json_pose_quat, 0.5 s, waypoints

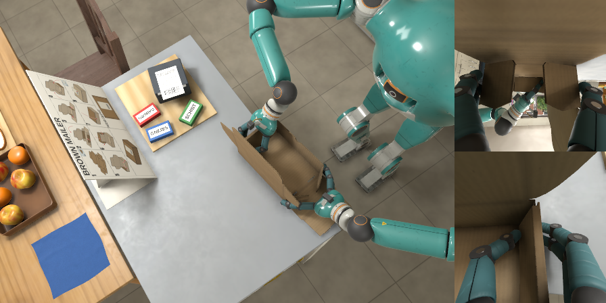R 618 -132 807, 64 7 -76, 12 -99 1, 25, tips 0 -23 145, 12 20 146, -12 19 147. L 546 80 817, 9 -85 -51, 100 9 2, 126, tips 0 86 139, 12 -82 142, -12 -85 140. Base. Camera 850 293 2018, -13 -34 -93, -84 54 -8
{"right": {"position": [0.618, -0.132, 0.807], "rotation": [0.014, -0.938, -0.058, -0.343], "gripper": 0.025, "thumb": [0.000, -0.023, 0.145], "index": [0.012, 0.020, 0.146], "middle": [-0.012, 0.019, 0.147]}, "left": {"position": [0.546, 0.080, 0.817], "rotation": [0.370, 0.589, 0.640, -0.326], "gripper": 0.126, "thumb": [0.000, 0.086, 0.139], "index": [0.012, -0.082, 0.142], "middle": [-0.012, -0.085, 0.140]}, "base": [0.000, 0.000, 0.000]}

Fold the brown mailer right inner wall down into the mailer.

{"right": {"position": [0.618, -0.133, 0.807], "rotation": [0.072, -0.938, -0.036, -0.338], "gripper": 0.000, "thumb": [0.000, -0.001, 0.137], "index": [0.012, 0.002, 0.140], "middle": [-0.012, -0.001, 0.139]}, "left": {"position": [0.546, 0.080, 0.816], "rotation": [0.371, 0.589, 0.640, -0.326], "thumb": [0.000, 0.085, 0.140], "index": [0.012, -0.083, 0.141], "middle": [-0.012, -0.083, 0.141]}}
